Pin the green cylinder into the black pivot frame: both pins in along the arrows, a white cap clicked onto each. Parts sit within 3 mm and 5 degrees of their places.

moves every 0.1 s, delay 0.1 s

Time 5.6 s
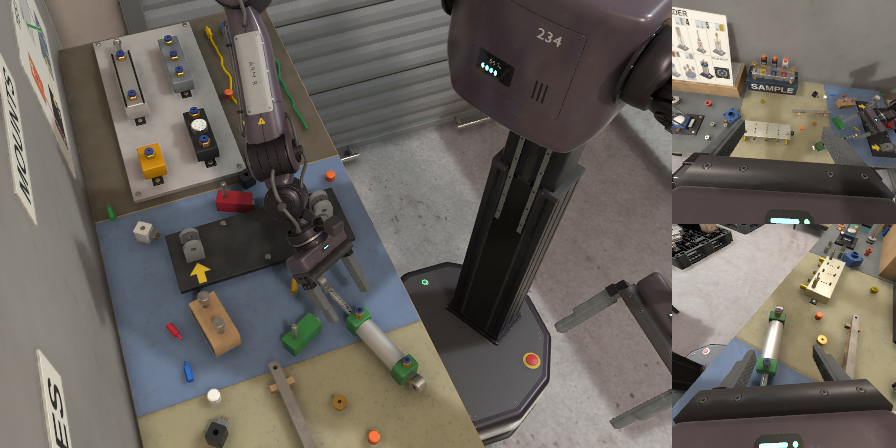C555 R510769395546569444436482425073e464673493 L572686328428566478466495594110e680675373

R525519494505514505500
R516518495503509503500
R507513497501504502500
R502508499500501501500
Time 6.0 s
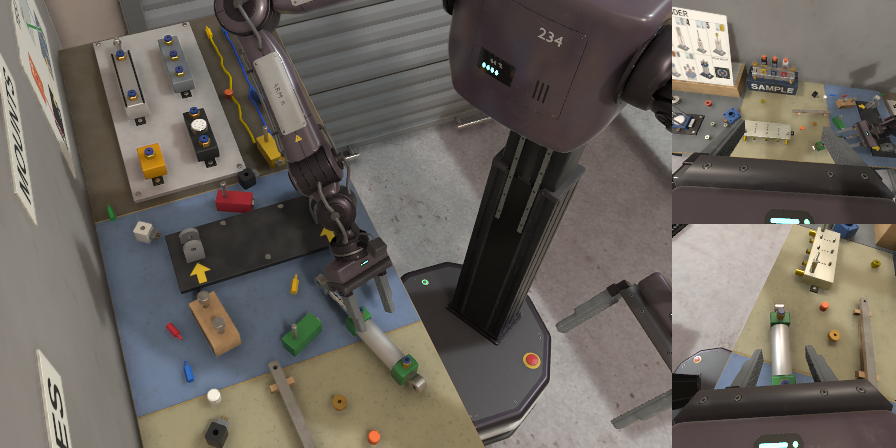C555 R520777392531575442424483437060e466681486 L572686328428566478466495594110e680674373

R500504502
R500501502
hold
hold
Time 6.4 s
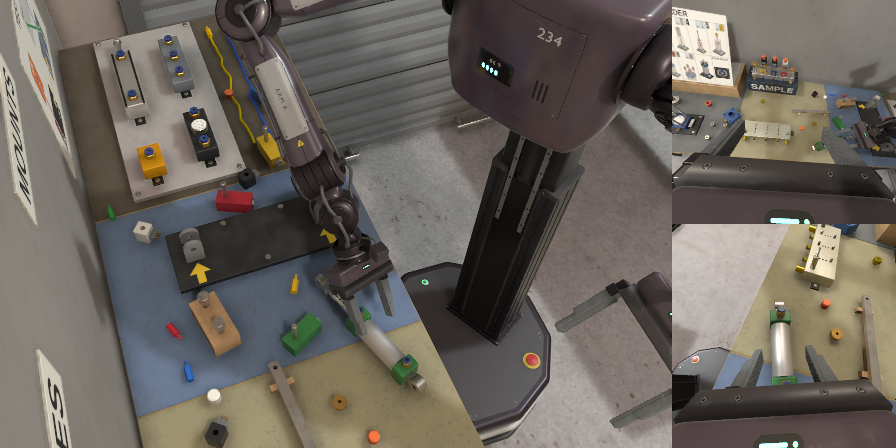C555 R520779392531575442424483437060e466682485 L572686328428566478466495594110e680674373

hold
hold
R500499502
hold
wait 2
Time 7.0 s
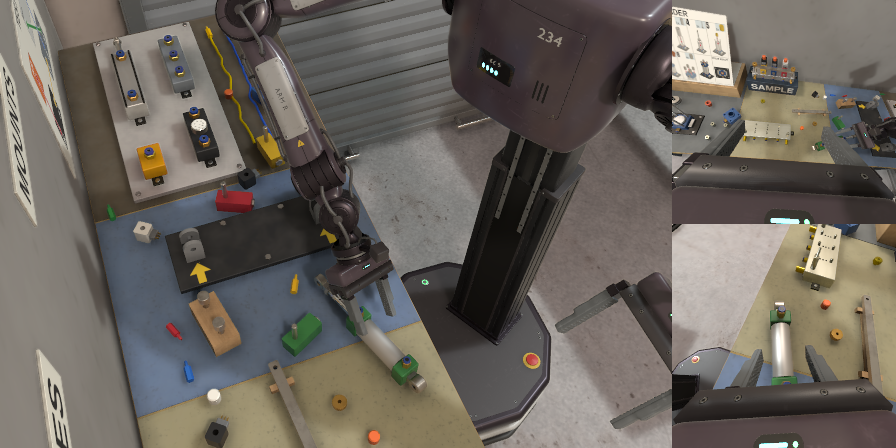C555 R520779392531575442424483437060e466682485 L572686328428566478466495594110e680674373

R500501501
R500503500
R501507500
R501510500
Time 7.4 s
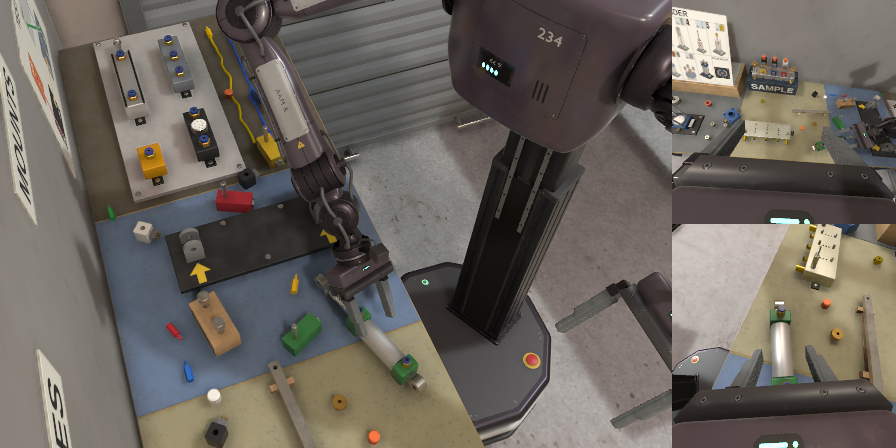C555 R520780391531575442424483437060e466683485 L572686328428566478466495594110e680674373

R501513499
R501515498
R501516498
R501515499
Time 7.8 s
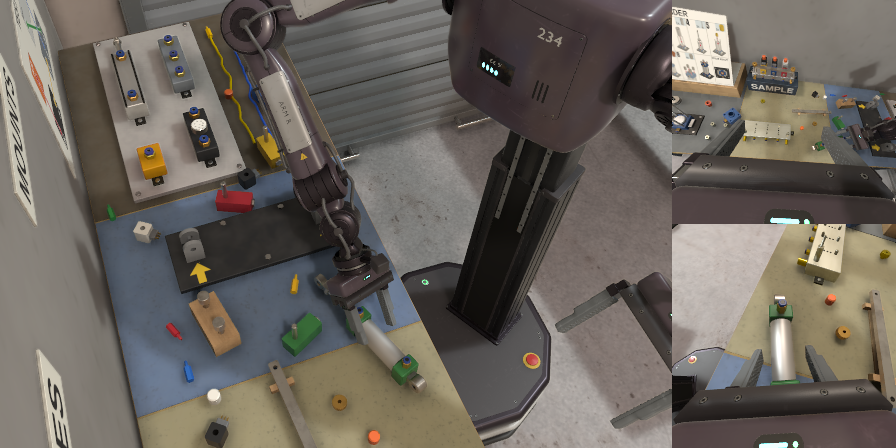C555 R521786390531575442424483437060e468686482 L572686328428566478466495594110e680674373

R501512500
R501510500
R501508500
R500504501500501500460
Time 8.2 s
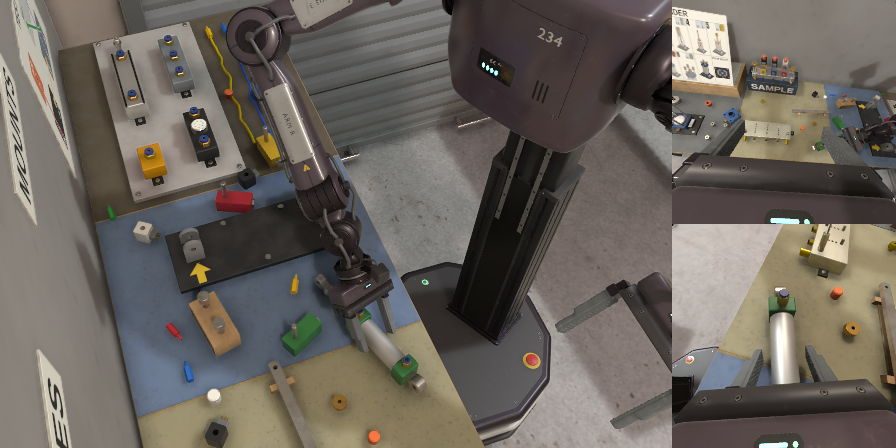C555 R521792389531575442424483437060e470690480 L572686328428566478466495594110e680674373

R500502501500501500460
R500500501500500500460
hold
hold
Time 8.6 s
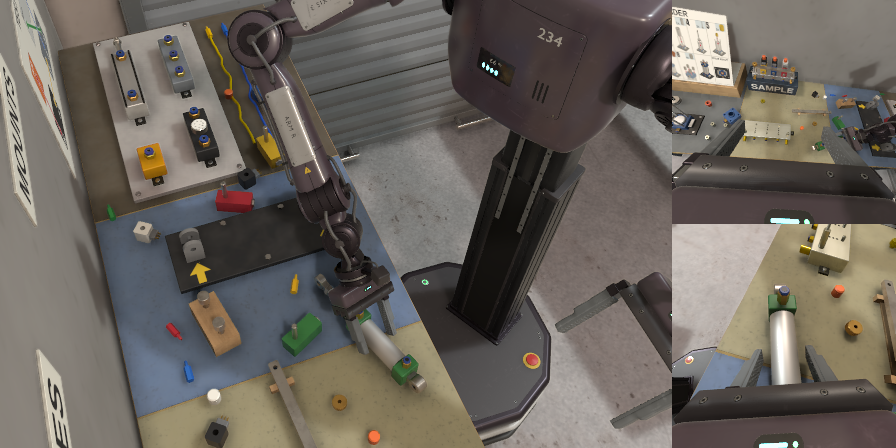C555 R521793389531575442424483438059e470691479 L572686328428566478466495594110e680674373

R500499501500500500460
R500499501500500500462
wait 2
R500497502
R500493502
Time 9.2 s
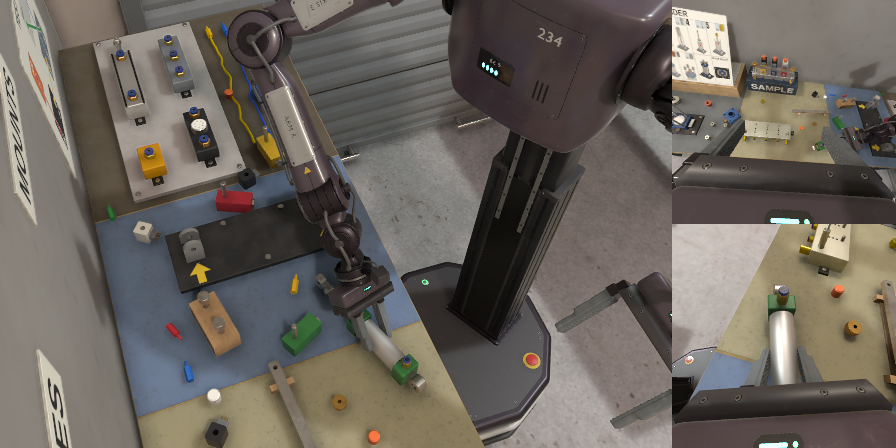C555 R521793389531576442424483438037e470691479 L572686328428566478466495594110e680674373

R500485501
R499477502500501500500e493486504
R494471510501505500500e491482511
R488470519504510500500
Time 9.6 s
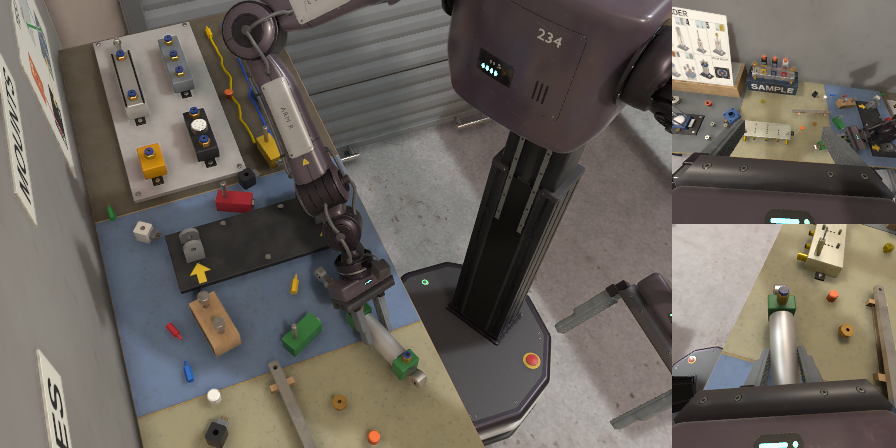C555 R521786390529577443423483439037e469687480 L572686327428566478466495594110e680675373

R479473529506517499500
R472477538508523499500
R467481544509527500500
R464484545509531500500
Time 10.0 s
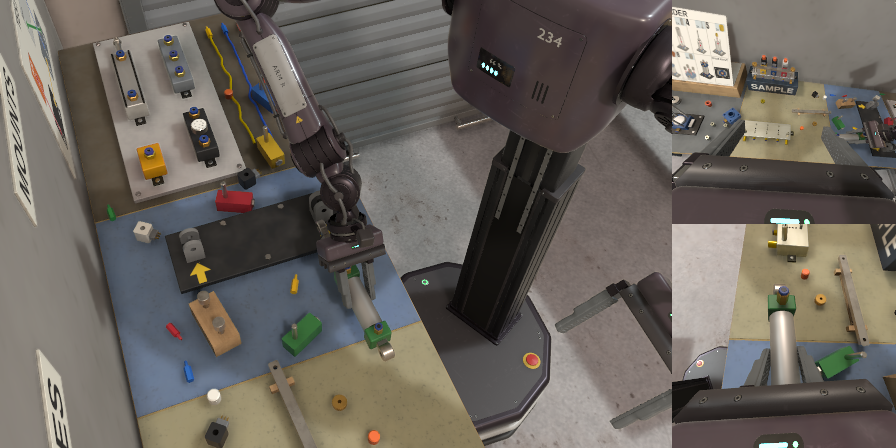C555 R511776404513583445408489462037e465679494 L572686328428566478466495594110e680675373

R462487544508532501500
R461489542506532502500
R461490539504533503500
R461492537503534503500e505491521
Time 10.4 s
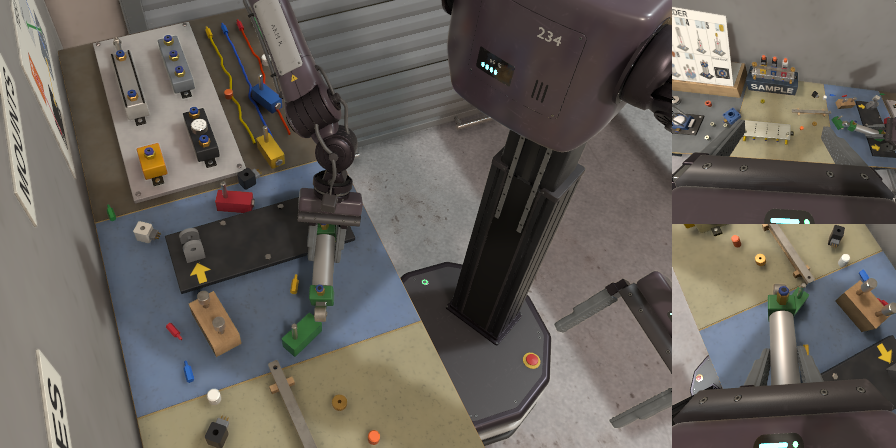C555 R494770423486588455401489509037e466673512 L572686328428566478466495594110e680674373

R460494535501533504500e505492516
R459495532499533506500
R459497529497533507500
R459499526495532508500
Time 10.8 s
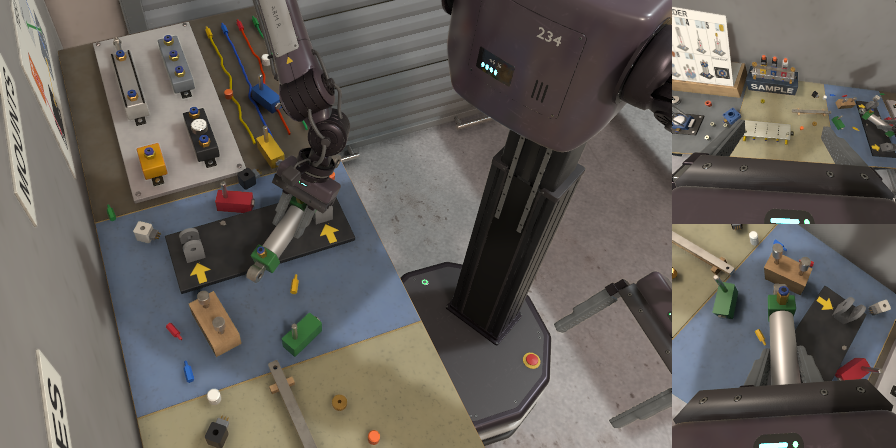C555 R476768438460587470419483557037e469670520 L572686328428566478466495594110e680674373

R461501524494530508500
R464503520494527508500
R471507515495522508500
R479509511496516506500
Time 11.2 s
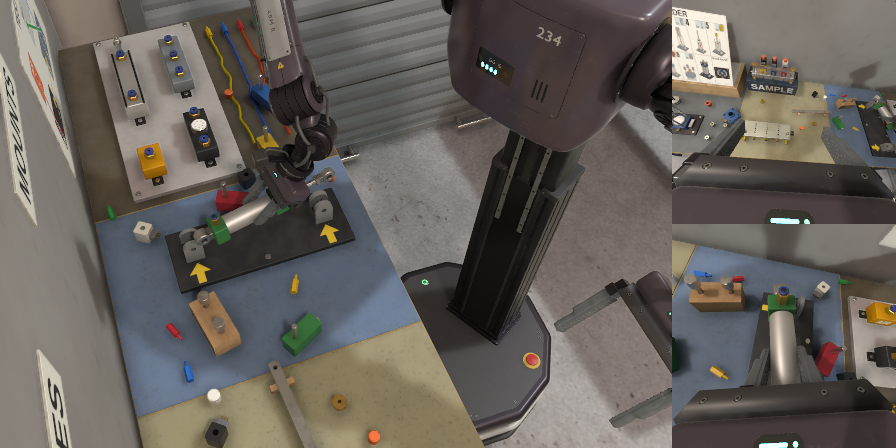C555 R460770447440579485454482587037e470672521 L572686328429566478466495594110e680674373

R489509507497509504500
R495507504498504502500
hold
R501499501
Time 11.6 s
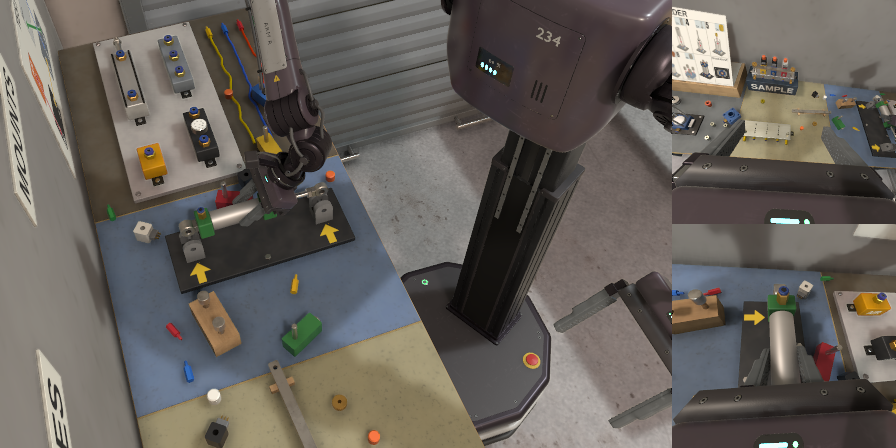C555 R455774450435576490466483593037e469675519 L572686328429566478466495594110e680674373

hold
hold
R501498500500500501500
hold
hold
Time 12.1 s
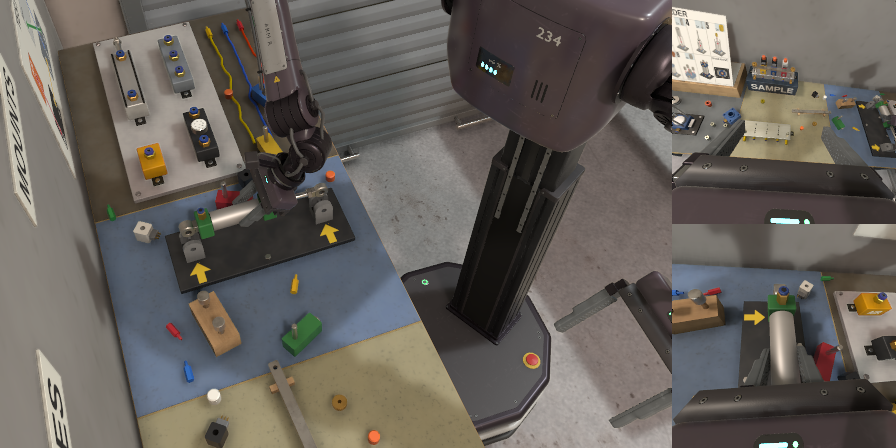C555 R455775450435576490466483592037e469675519 L572686328429566478466495594110e680674373

R502499501
R502501501
R502502501
R501504501499500501500
R501506501
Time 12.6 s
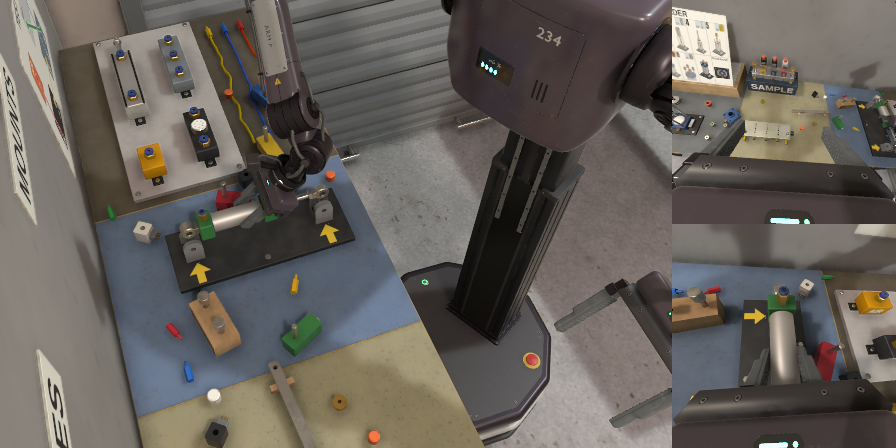C555 R455776450435576490466483592037e469675518 L572686328429566478466495594110e680674373

R501508501
R502510501
R501511502
R501510501
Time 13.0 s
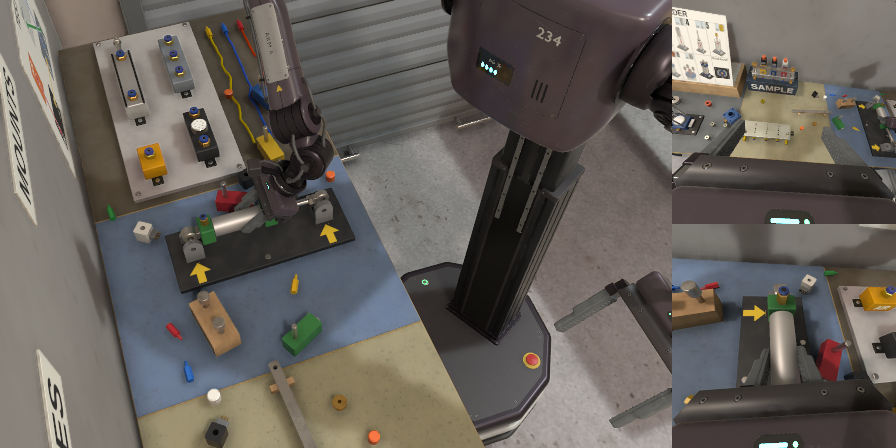C555 R455780449435575490466483593037e468676515 L572686328429566478466495594110e680674373

R501508501
R502506501
R502503501
R501500501
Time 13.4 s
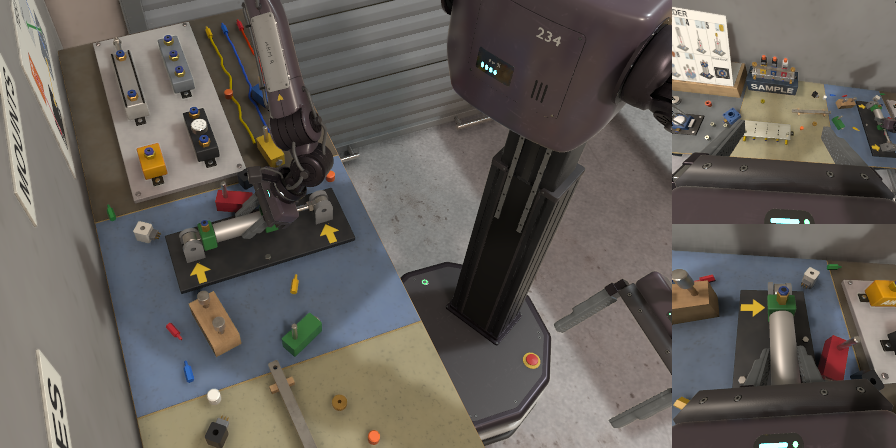C555 R455784449435575490466483593037e468678513 L572686328429566478466495594110e680674373

hold
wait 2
R500500501500500500523
hold
hold
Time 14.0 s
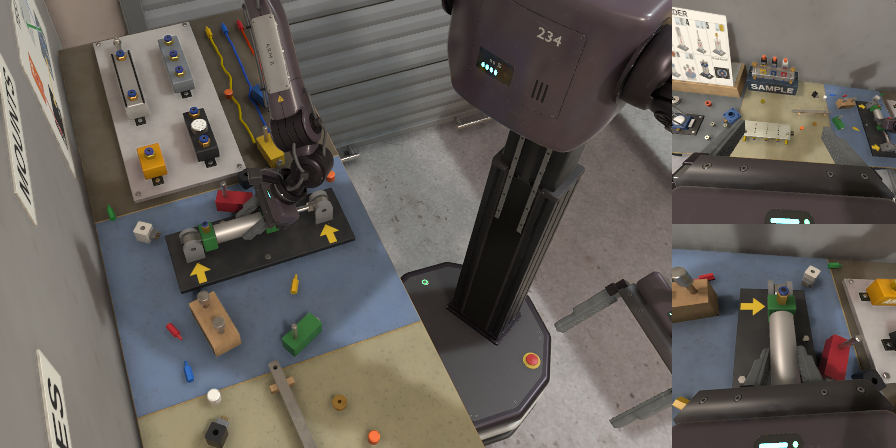C555 R455785449435575490466483593037e468678512 L572686328428566478466495594110e680674373

hold
hold
hold
hold
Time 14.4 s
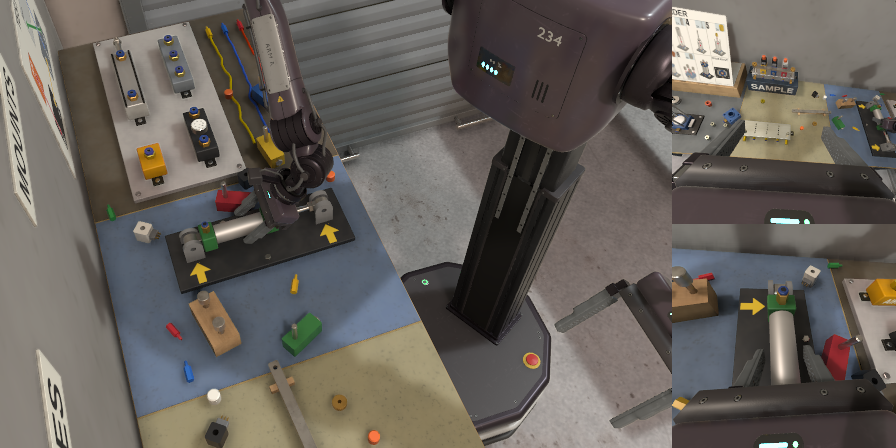C555 R455785449435575490466483593060e468678512 L572686328428566478466495594110e680674373

hold
R502498501
R504496502
R506492503
R508486503
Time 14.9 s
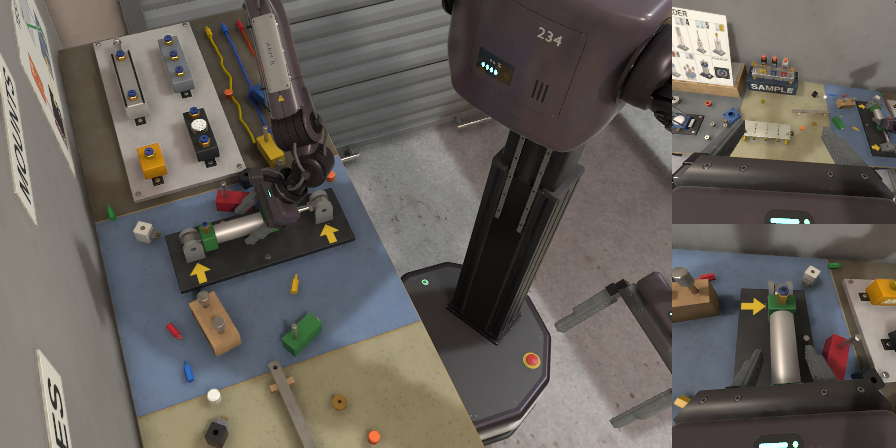C555 R456785449435575490466483593060e468678513 L572686328428566478466495594110e680674373

R509481499 L500501502501499500500
R507478494499499500500 L500506502503498501500
R503477483499499500478 L499514503505496502460
R499480471498499500500 L497524504509492502460
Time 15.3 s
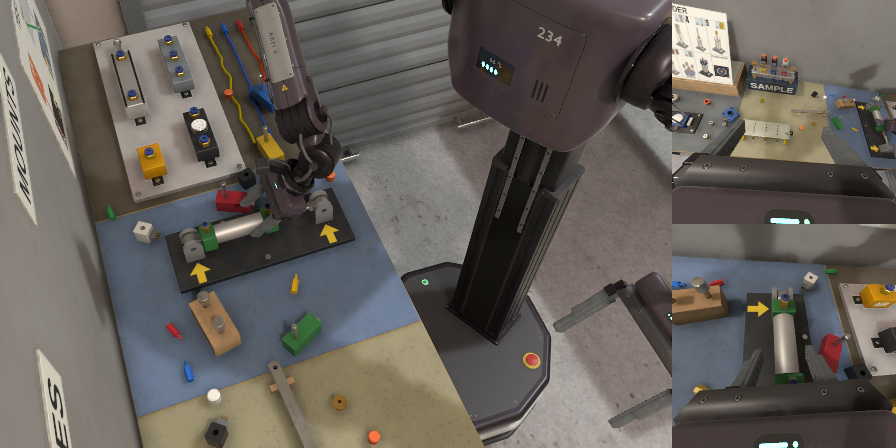C555 R459778449435575489466484593060e469677517 L572687328429566478465494593110e680675373

R497485458497499500500e499520476 L495534505513489503460
R495490447497498500500 L494543505516487504500
R494494442497498500500 L494551505517486505460
R494496441497498499500 L494555506517485505460
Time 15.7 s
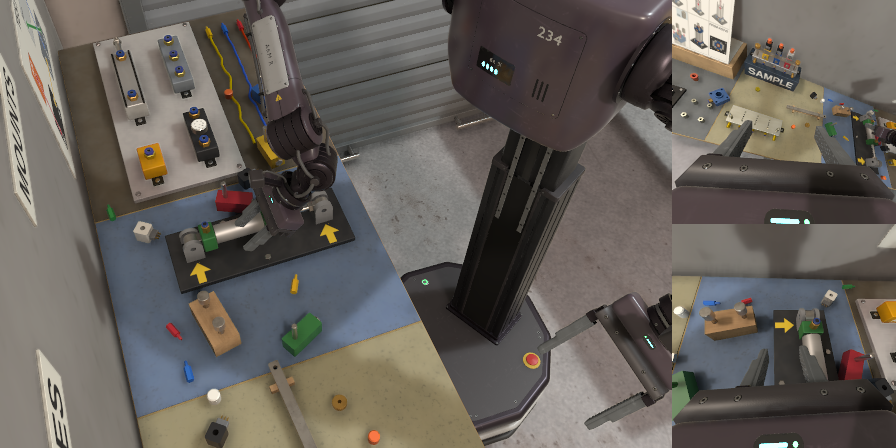C555 R458770430436575484463488592038e469685508 L570703330429567480451474583082e681678377

R495497441497498499500 L494559508518485505469e503502506
R495498441496498500500 L494562509518485505500
R494500440496498500500 L495562507517486504500
R494503441496497500500 L495557506515487503500
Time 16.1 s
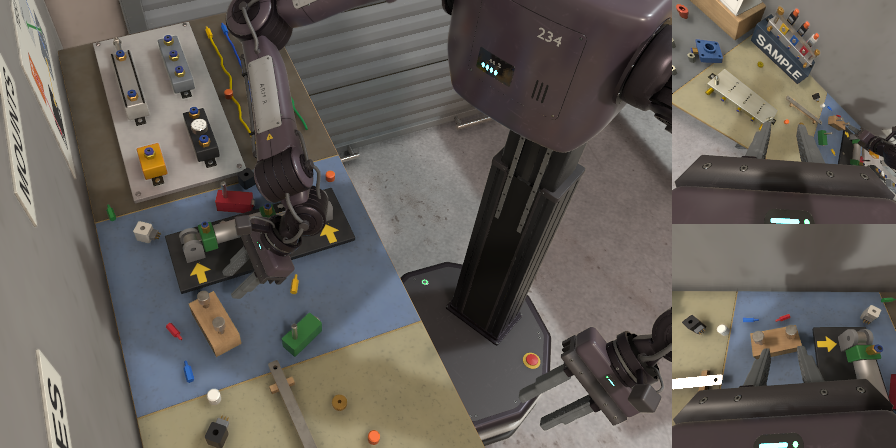C555 R454769403437575479461492592038e470691489 L566729332429568482437449559037e682680380

R494505442496497500500 L496547505512490502500
R493508445496498500500 L497534504508493502500
R494511453496498500500 L499520503505495502500
R494516465497498500500 L500507503
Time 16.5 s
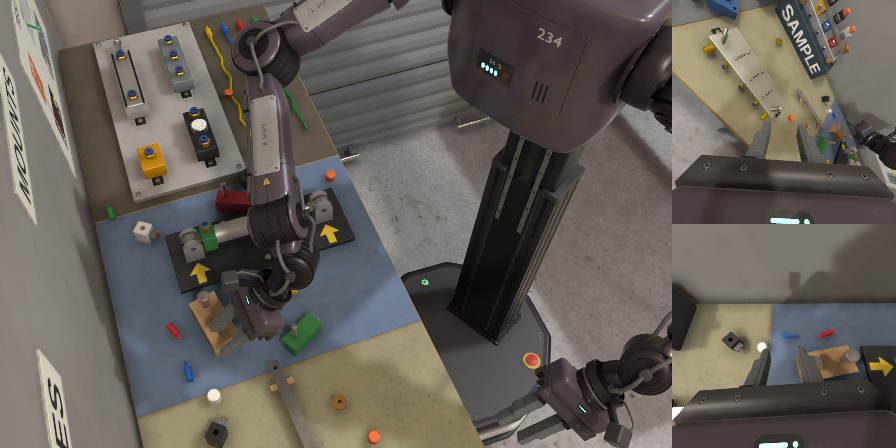C555 R452771380438574474458496591038e474692469 L564749334429569484432438539037e680682376

R494519478498498500500
R495520490
R496519497
R497514500
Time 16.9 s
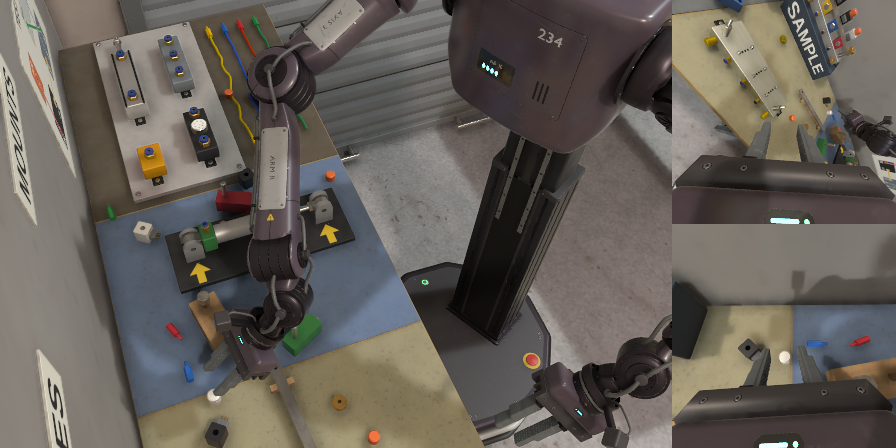C555 R449780365439573471456499590038e481694457 L564753334429568484431436535037e679683376

R498508501
hold
R501500502
hold
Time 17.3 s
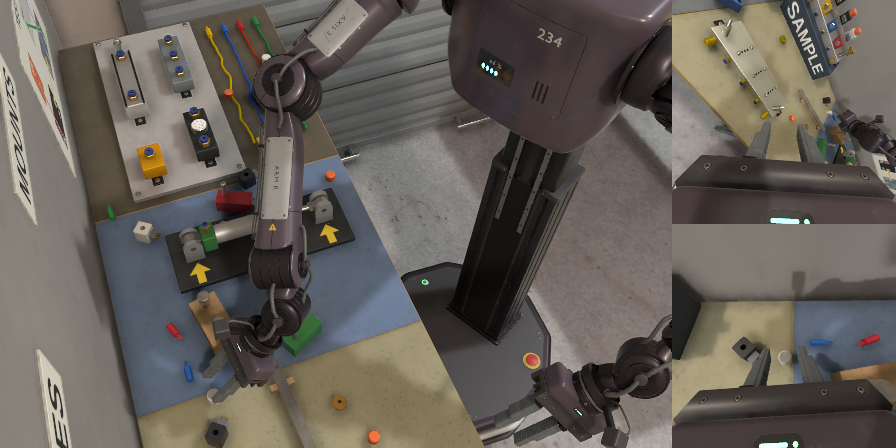C555 R448785364439573470456499590038e483696456 L564753334429568484431436535037e679683376

hold
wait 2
L501498502
hold
L501498503
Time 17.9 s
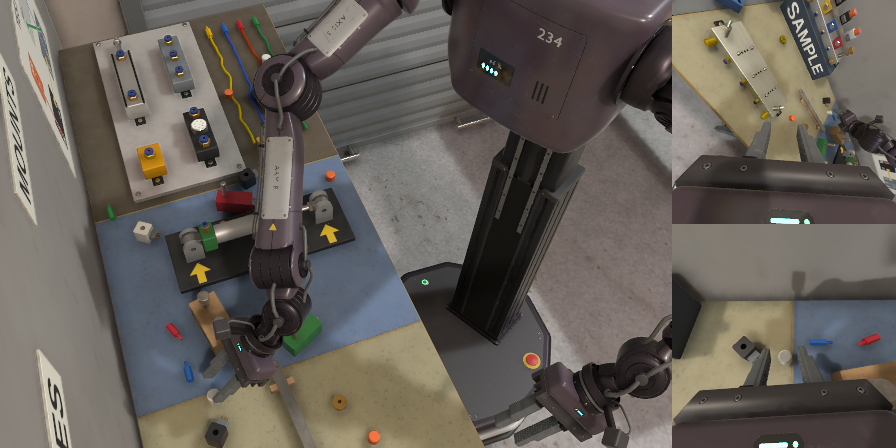C555 R448785364439573470456499590038e483696456 L564753334429568484431436535037e679683376

hold
hold
R499501501
R499504501
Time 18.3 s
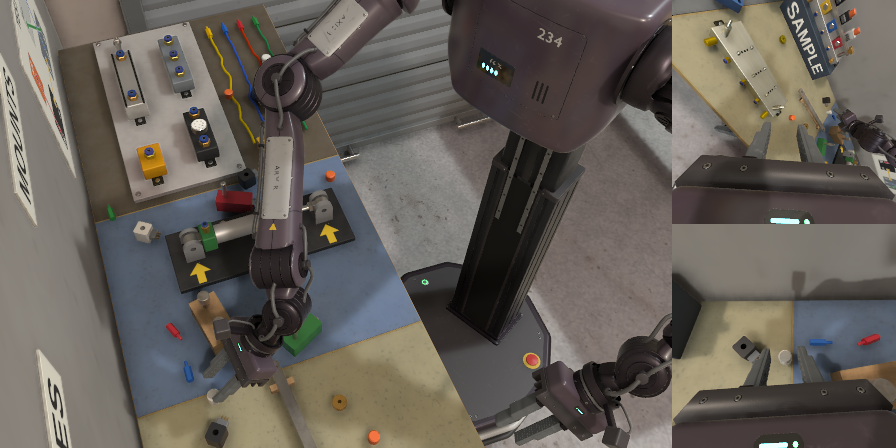C555 R448785364439573470456499590038e483696456 L564753334429568484431436535037e680683377

R499506501
R497508501
R497511500
R497513500
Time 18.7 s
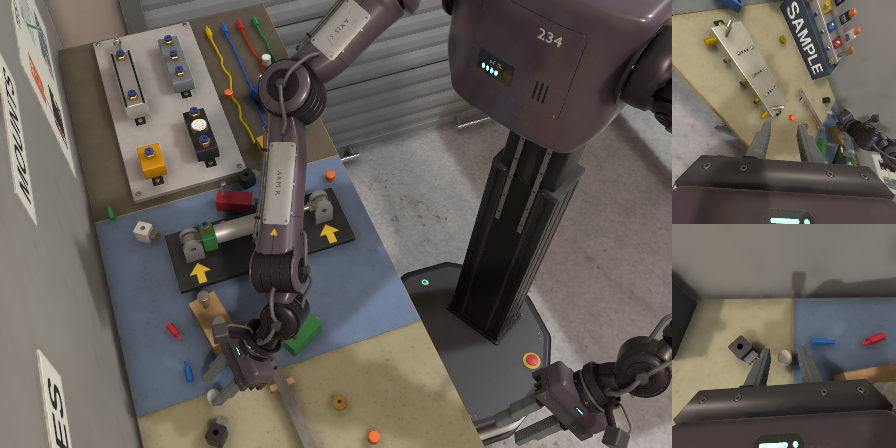C555 R447789364439573470456499590038e484697454 L564753334429568484431436535037e680683377

R497511500
R498508500
R499506501
R500504501
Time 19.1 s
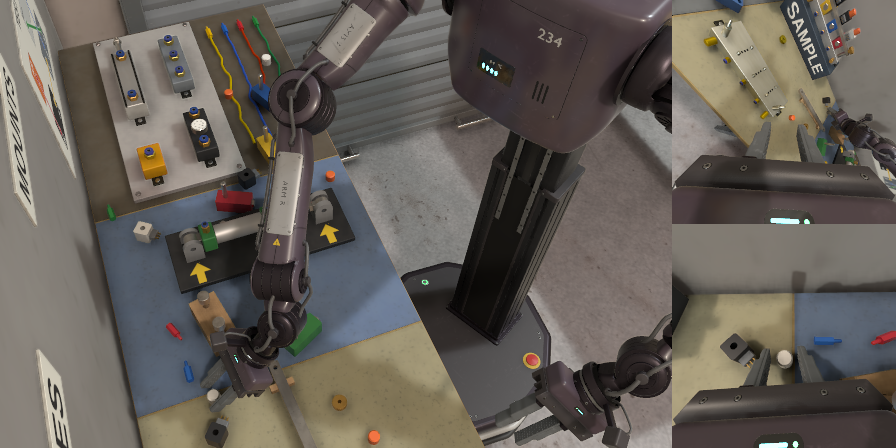C555 R446794363439573470456500590038e489699451 L564753334429568484431436535037e680683377

hold
hold
R500499502500500500462
hold
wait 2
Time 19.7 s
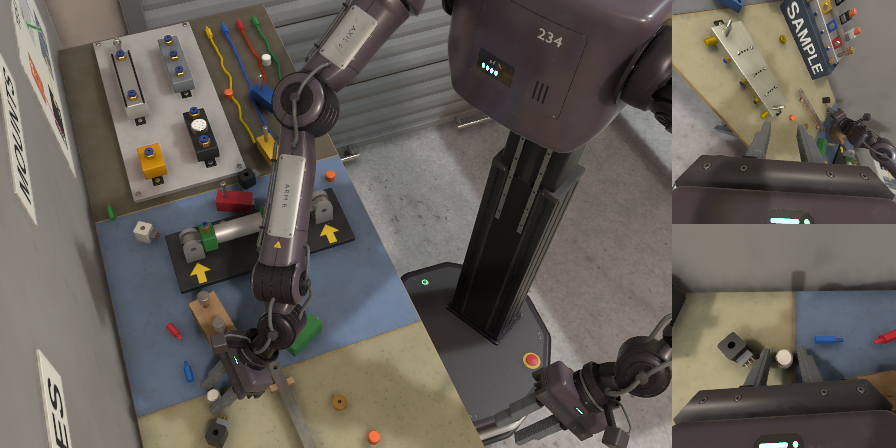C555 R446795363439573471456499590038e490700450 L564753335429568484431436535037e680683377

hold
hold
R500498502
R500496502
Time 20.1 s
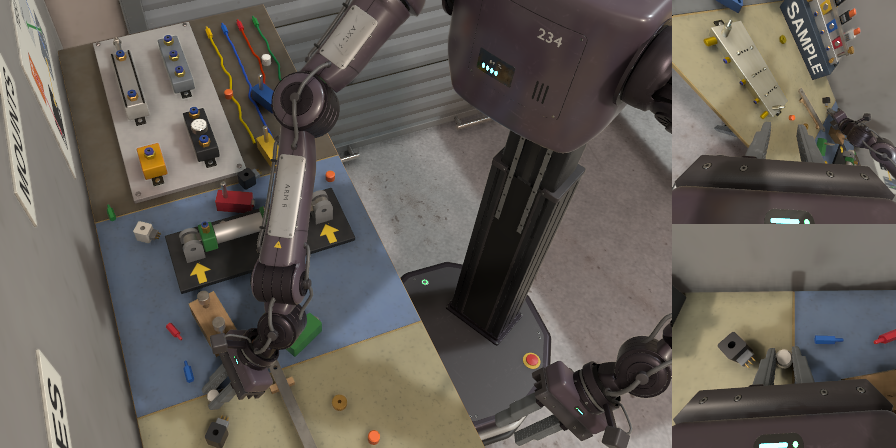C555 R446795363439573471456499590022e490700450 L564753334429568484431436535037e680683377

R500493502
R499488502
R500483502
R500476501
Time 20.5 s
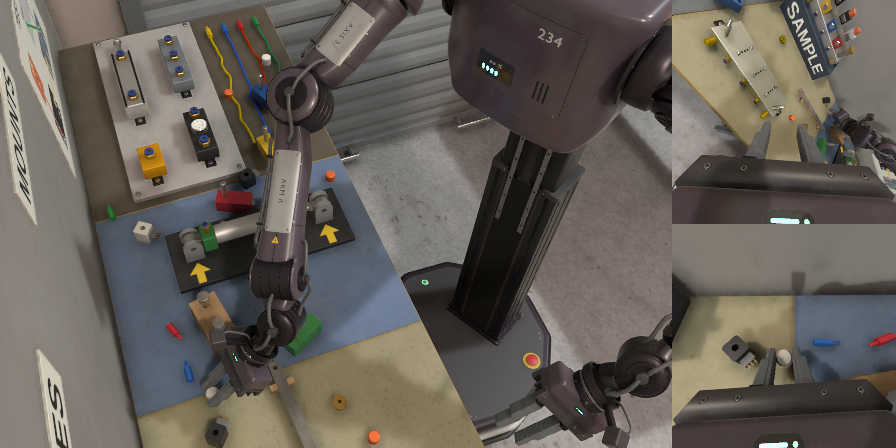C555 R446791363439573470456499590022e488698452 L564753334429568484431436535037e680683377

R500470502
R500467502
R500467502
R500470501
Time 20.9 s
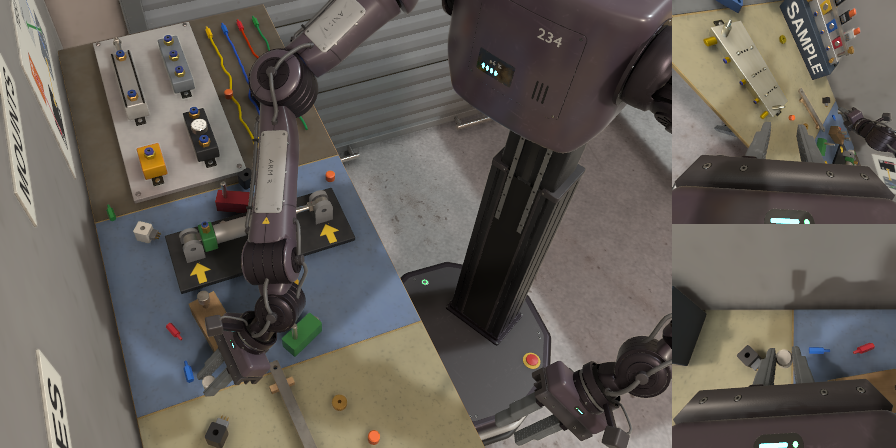C555 R446778363439573470456499590022e481694456 L564753335429568484431436535037e680683377

R500475501
R500482501
R500489501
R500494502
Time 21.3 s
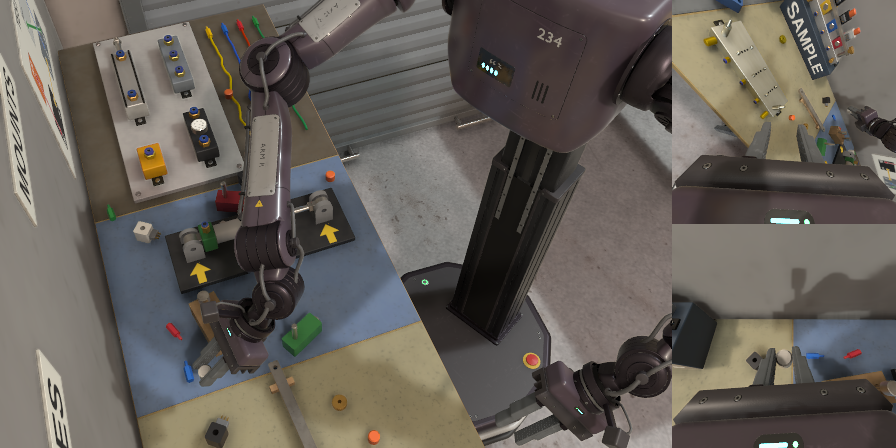C555 R446769363439573470456499590022e478690459 L564753335429568484431436535037e680683377

hold
hold
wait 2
B500500499
B499495492
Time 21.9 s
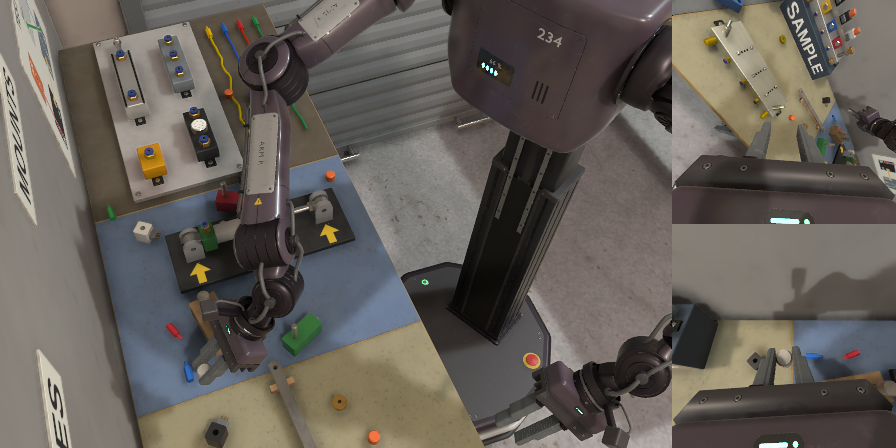C555 R446768363439573470456499590022e477690459 L564753334429568484431436535037e680683377

B496487478
R498500503499500499500 B493479462
R496500506 B490471449
B488465439
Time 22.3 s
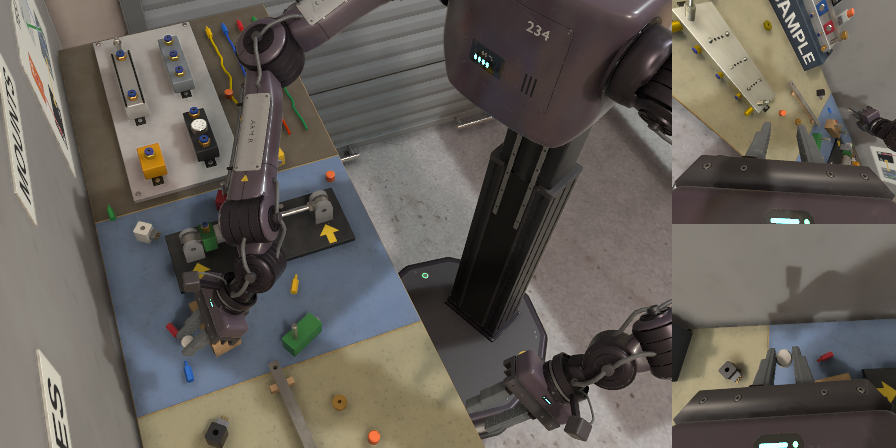C555 R435768381436573476464499593022e474690471 L550753342427568491435436541037e671683376

B487462433
B487462432
B487464434
L504500498500500500500 B488467440
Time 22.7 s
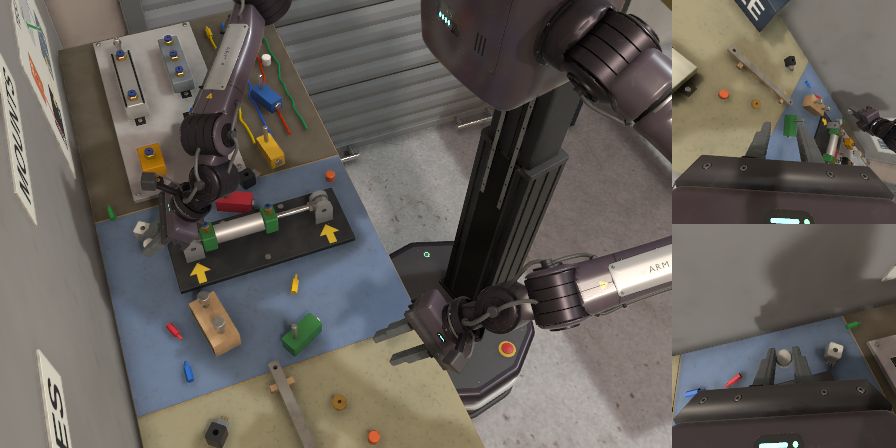C555 R412768433433574489484500599022e470690510 L517753371427568505444437554037e644683377

B490472449
B492479461
B495487476
B499495491
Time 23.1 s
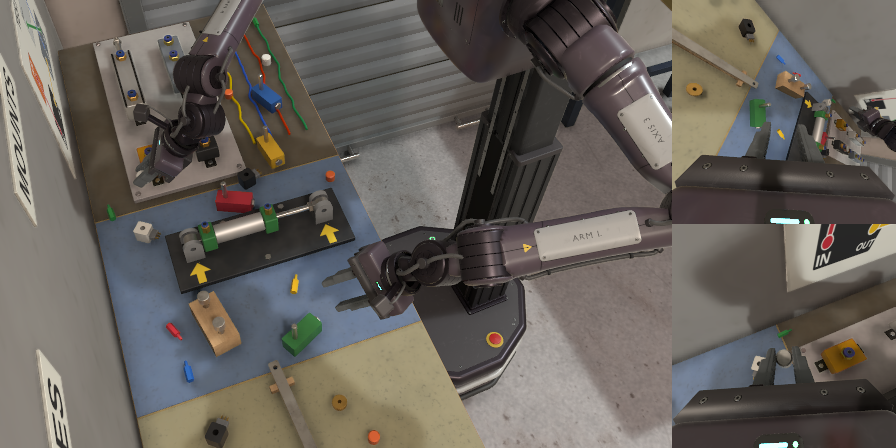C555 R404768470432574498498501600022e472690541 L499752394429569515453437561037e622683381

hold
hold
hold
hold
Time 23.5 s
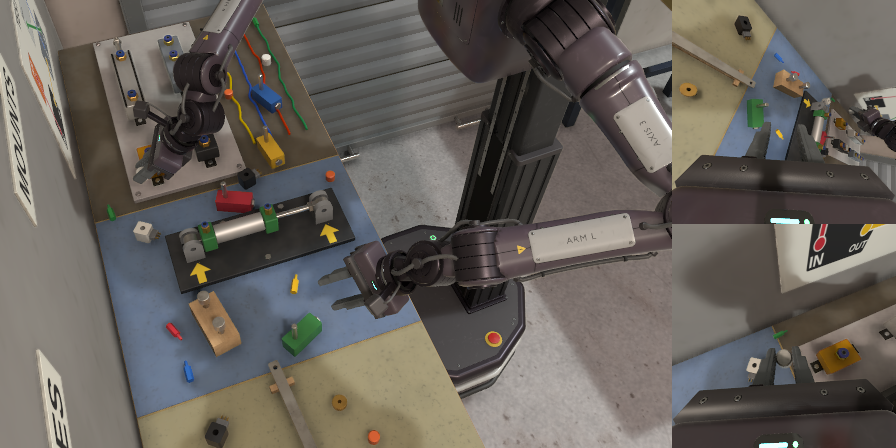C555 R404768469432573499499500600022e473690543 L498753393429568516453436561037e620683382

hold
hold
hold
hold
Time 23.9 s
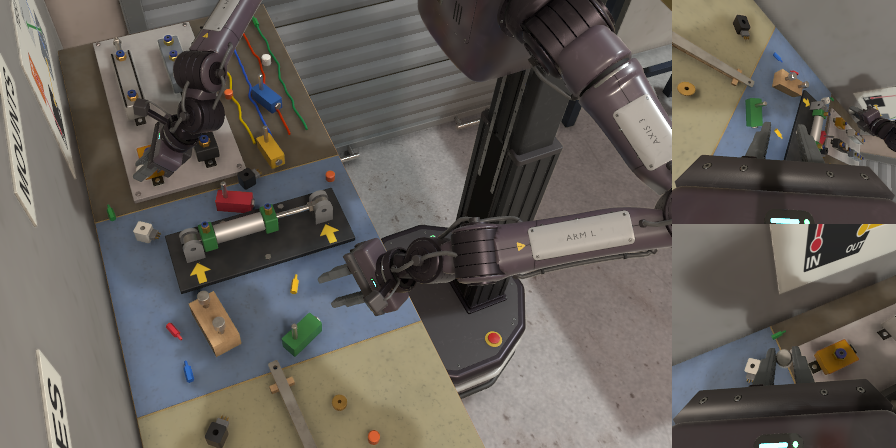C555 R403768471432573499499500600022e473690544 L498753394429568516453437562037e620683382

hold
L495500501497502501500
L487502501493503502500
L477504500488505503500
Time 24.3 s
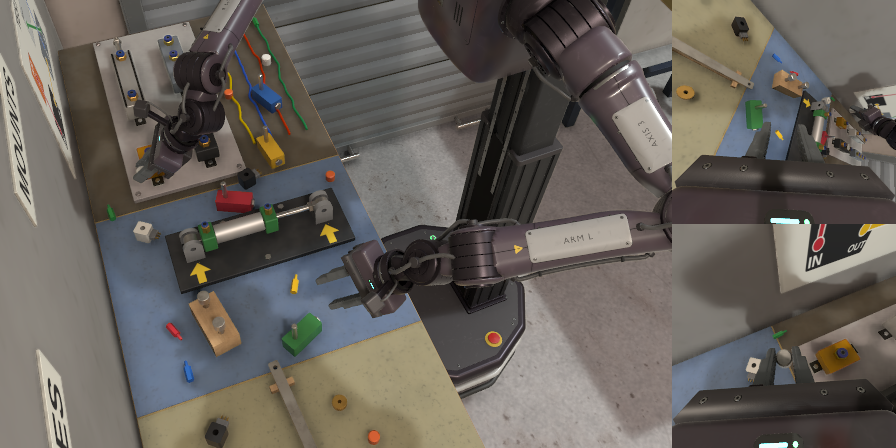C555 R404768470432573499499500600022e473690544 L497753393429568516454437563037e619683382

L468506500484508503500
L458508499479511504500
L450510499475513504500
L447511500474513504500
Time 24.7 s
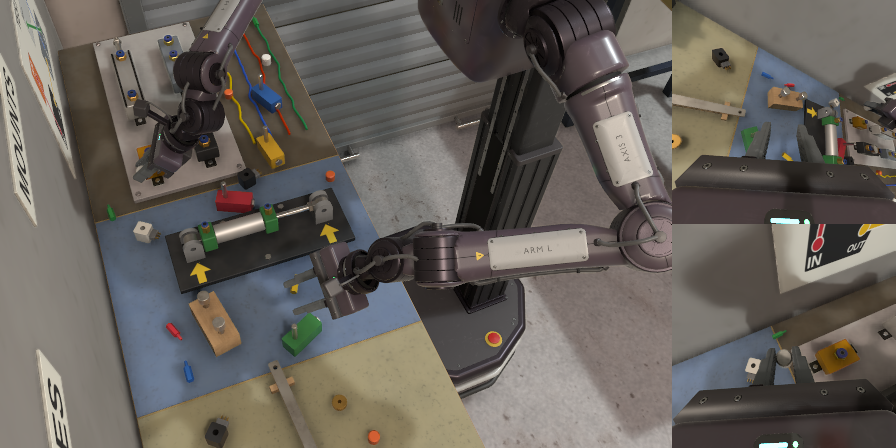C555 R403768470432573499499500600022e473690544 L480757393426567507468457584037e608694381

L448511500474513503500
L455512500477511502500
L463514500481508502500
L473515500487506501500
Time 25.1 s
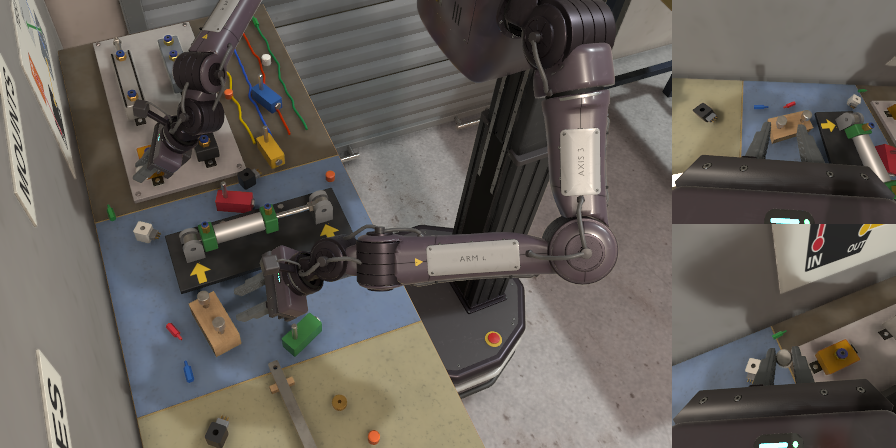C555 R403768470432574499499500600022e473690544 L458763392424565497487489599037e589707386

L483513500492503501500
L491510500496501501500
L497507500
hold
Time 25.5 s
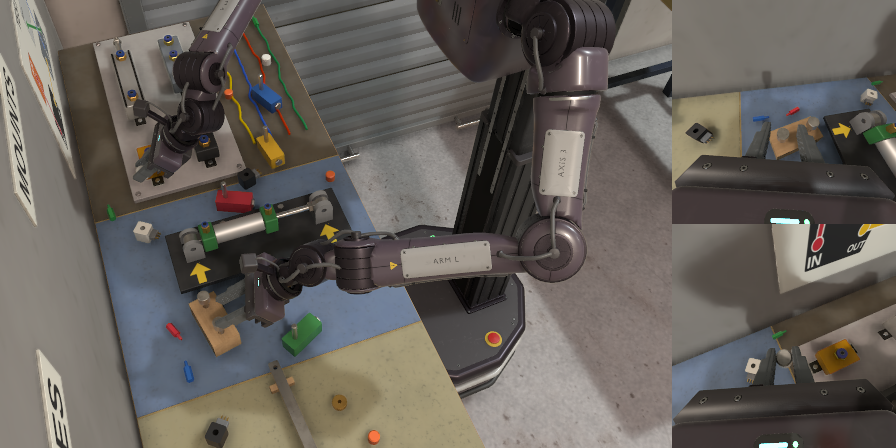C555 R403768470432573499499500600022e473690544 L451769392423563493492500600037e581711389

hold
hold
L500502501
L499505501
L498507501
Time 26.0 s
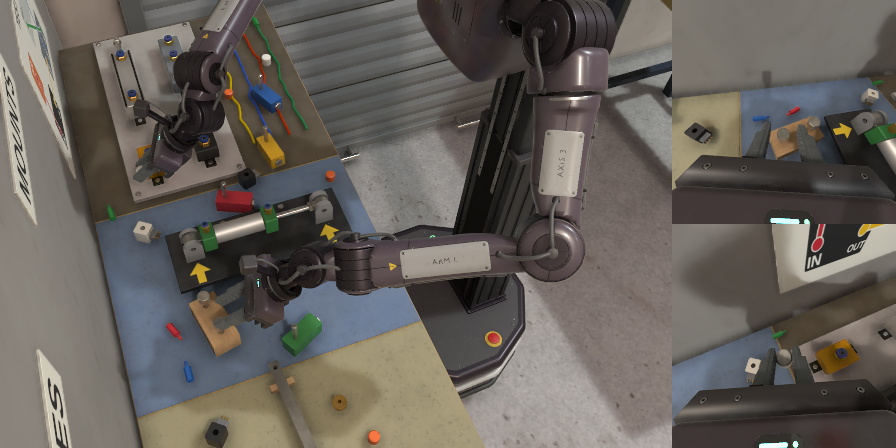C555 R403768470432573499499500600022e473690544 L450770392423563493491500600037e580711390

L497510500
L497513501
L497513501
L497509501
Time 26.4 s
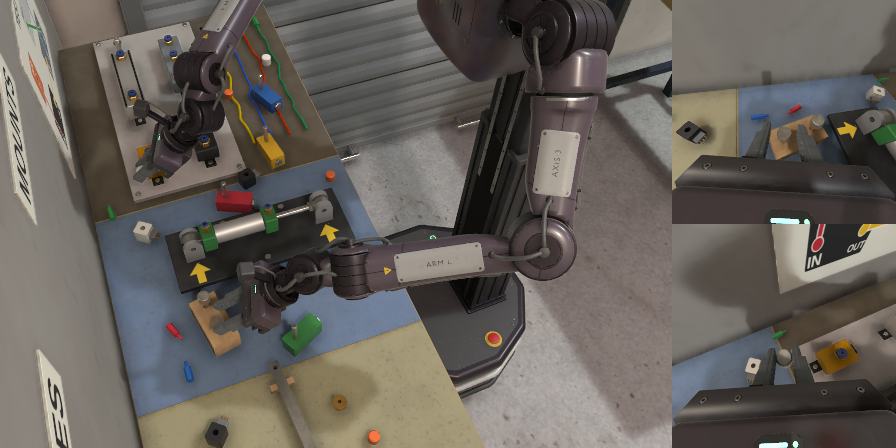C555 R403768470432573499499500600022e473690544 L449775392423563493491500600037e578713391

L498506501500500500463
hold
L501500501
hold
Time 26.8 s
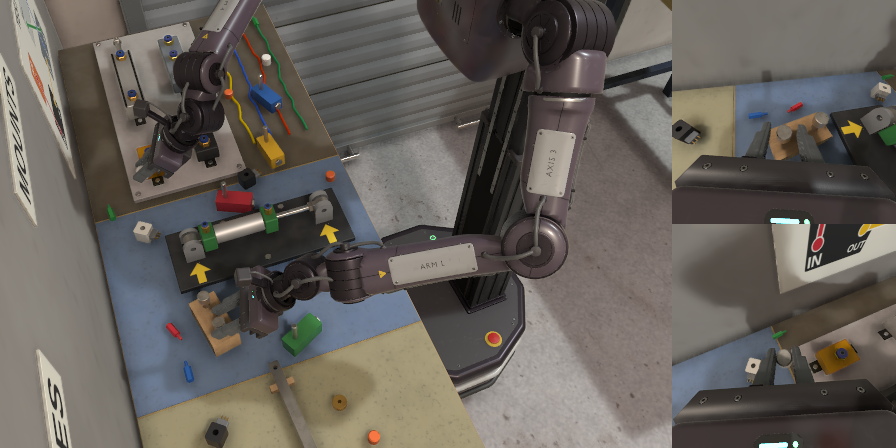C555 R403768470432573499499500600022e473690544 L448779392423563493491500600037e576714393

hold
hold
hold
L501497501
L501493501e499502502
